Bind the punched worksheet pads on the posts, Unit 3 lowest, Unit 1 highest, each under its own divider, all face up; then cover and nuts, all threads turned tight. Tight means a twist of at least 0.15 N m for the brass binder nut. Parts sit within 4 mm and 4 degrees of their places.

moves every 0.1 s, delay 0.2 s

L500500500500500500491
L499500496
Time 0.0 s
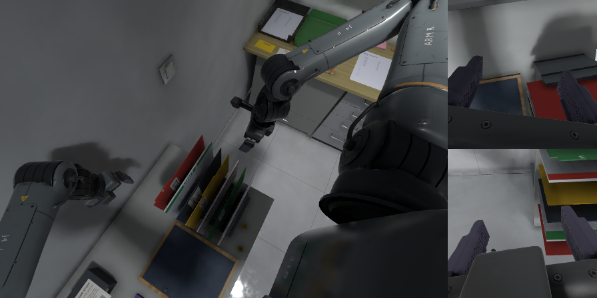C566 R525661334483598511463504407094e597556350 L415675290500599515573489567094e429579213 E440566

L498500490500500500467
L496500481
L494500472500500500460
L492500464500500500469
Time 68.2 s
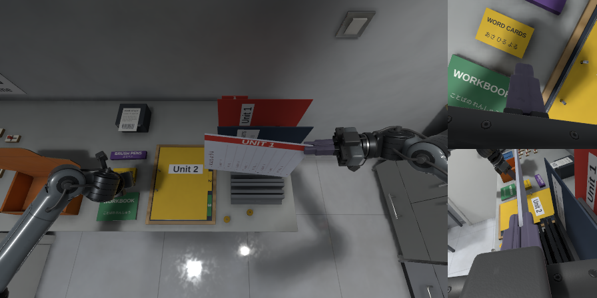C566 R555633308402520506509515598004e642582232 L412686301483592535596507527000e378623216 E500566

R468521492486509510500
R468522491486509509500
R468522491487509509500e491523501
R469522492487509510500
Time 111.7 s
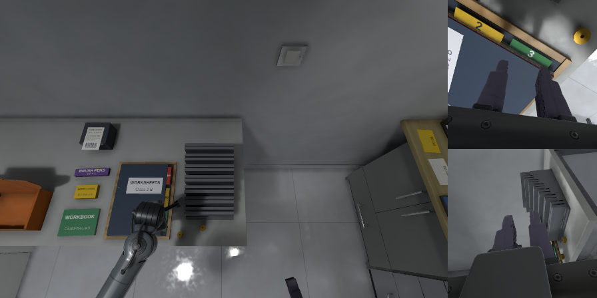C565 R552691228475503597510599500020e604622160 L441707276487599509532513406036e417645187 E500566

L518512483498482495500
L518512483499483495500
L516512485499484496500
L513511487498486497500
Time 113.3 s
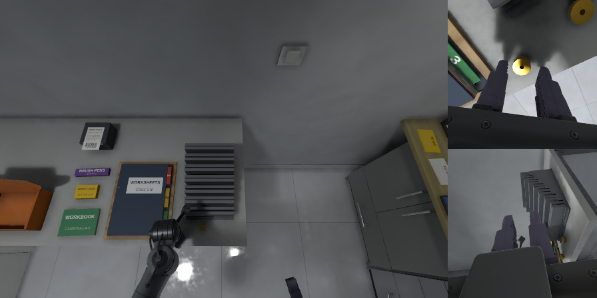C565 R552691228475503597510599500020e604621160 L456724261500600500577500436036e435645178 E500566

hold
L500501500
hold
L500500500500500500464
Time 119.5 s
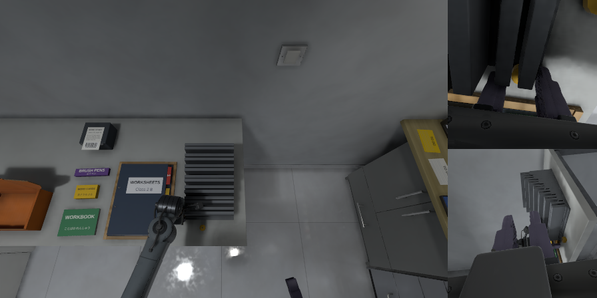C565 R552691228475503597510599500020e604621160 L456730280500600500500500400036e437650196 E500566

hold
hold
hold
hold
hold
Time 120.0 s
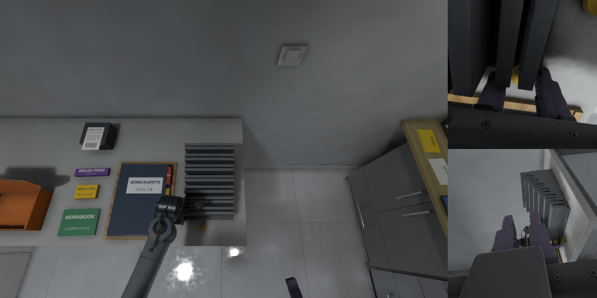C565 R552691228475503597510599500020e604621160 L456730281500600500500500400035e437650196 E500566

hold
hold
L499493500
L498486500
L496478500
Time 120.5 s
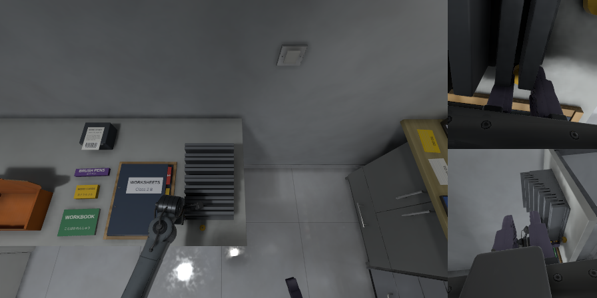C565 R552691228475503597510599500020e604621160 L456730281500600500500500400023e437650196 E500566

L493472500
L491469500
L491471500
L493479500
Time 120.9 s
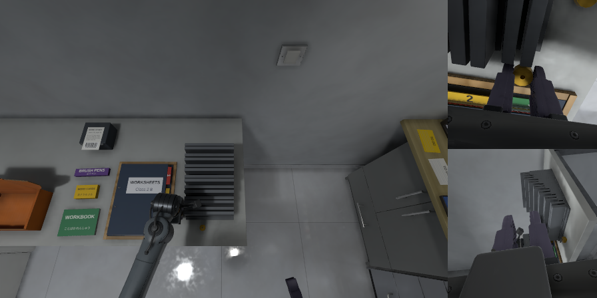C565 R552691228475503597510599500020e604621160 L454720281500600500500500400023e436649193 E500566

L495487500500496500500
L498493500500476500500
L500498500500456500500
L500500500500448500500
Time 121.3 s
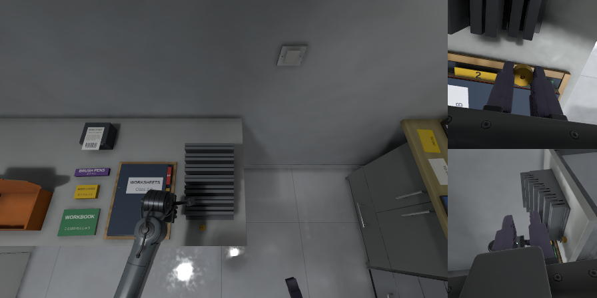C565 R552691228475503597510599500020e604621160 L451711281500600500500500400023e435649192 E500566

L500500500500447500500e497500504
L500500500500446500500
L499500501500449500500
L494500503500467500500
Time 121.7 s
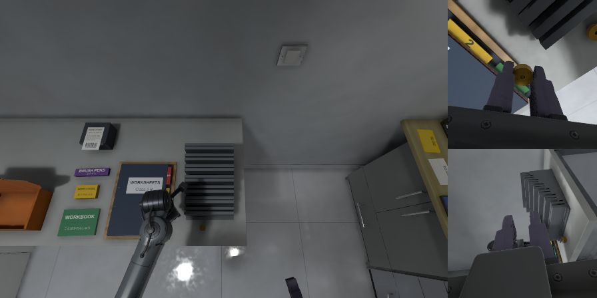C565 R552691228475503597510599500020e604621160 L451710281500600500561500421023e433649193 E500566

L488500505499485501500
L479500509499489501500
L470499513500487500500
L465498516501484500500
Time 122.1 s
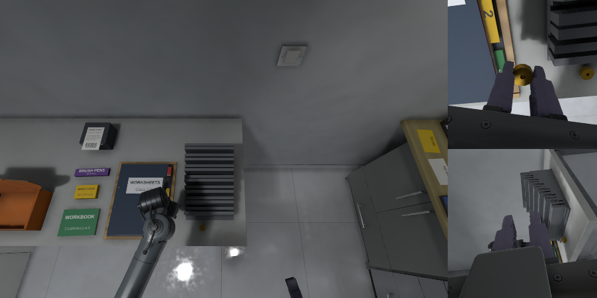C565 R552691228475503597510599500020e604622160 L448710282500600500596500473023e432650196 E500566

L462499517500483500500
L460499518500482500500
L460499517500482501500
L460499517500482501500
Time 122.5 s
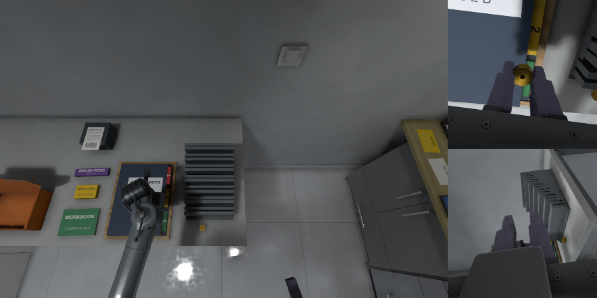C565 R552691228475503597510599500020e604622160 L435710287500600500600500493023e435650202 E500566

L459499517500482500500
L460498518500482500500
L460498518500482501500e494498524
L460498517500482501500e492497524
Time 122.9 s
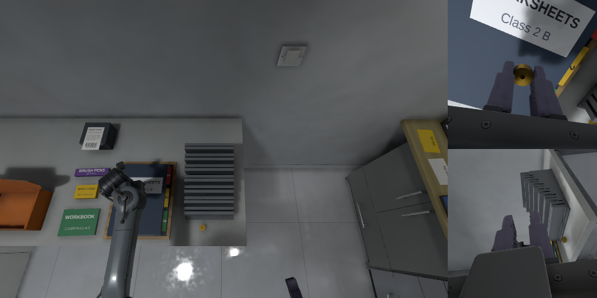C565 R552691228475503597510599500020e604622160 L417709295500600500598500521023e435650212 E500566

L462498516501482501500e491495528
L466498515501483501500e491494530
L471499513500486500500e492493526
L479502509500490500500
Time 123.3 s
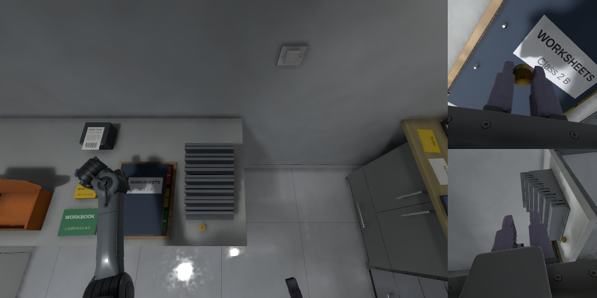C565 R552691228475503597510599500020e604621160 L398709304500600500586500550023e432649224 E500566

L487505505500494501500
L495504502
hold
L500499500500500500500
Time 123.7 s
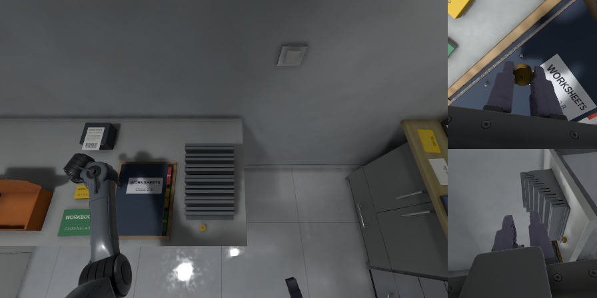C565 R552691228475503597510599500020e604621160 L388709308500600500577500563023e430646233 E500566

hold
L500501500
L500505499
L501509499
L501513499
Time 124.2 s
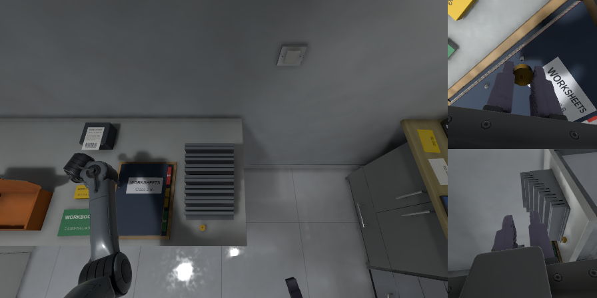C565 R552691228475503597510599500020e604621160 L387710308500600500577500564023e430646234 E500566

L500516499
L500514500
L500510500
L500506500
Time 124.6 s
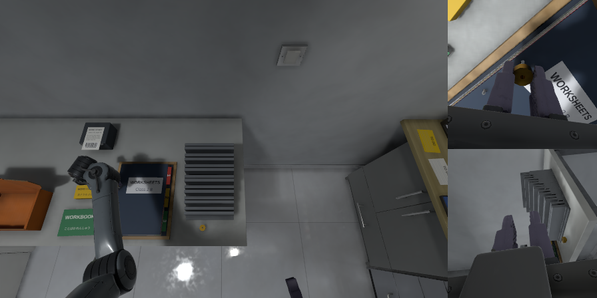C565 R552691228475503597510599500020e604621160 L388714307500600500577500564023e432646235 E500566

L499504500
hold
L500501500
hold
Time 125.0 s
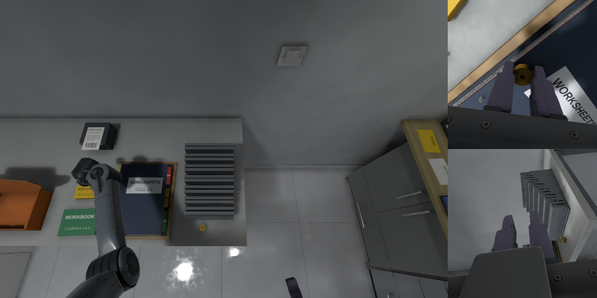C565 R552691228475503597510599500020e604621160 L388719307500600500577500564023e434645237 E500566

L499500499e502498505
L500500499e502498505
Le501500501
L501501500
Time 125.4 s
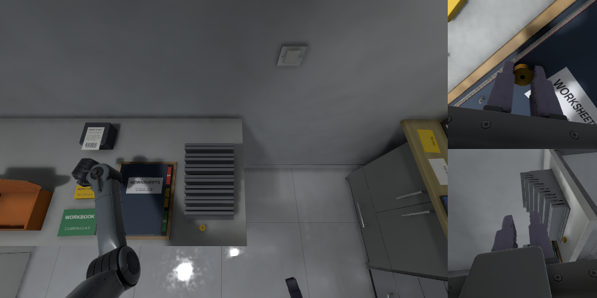C565 R552691228475503597510599500020e604621160 L387719307500600500577500564023e434645238 E500566

L500502500
hold
hold
L500500500
